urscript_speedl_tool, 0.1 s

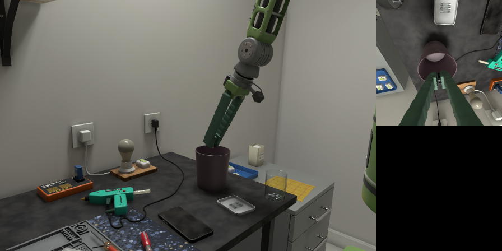R 86 276 976, -33 90 27, -72 -6 -69, 5. Camera 441, 0 23 97, 100 -2 0

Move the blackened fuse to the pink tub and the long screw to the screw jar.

speedl(in_tool([0.000, 0.000, 0.000, 0.00, 0.00, 0.00]), a=5)
rq_move(225)
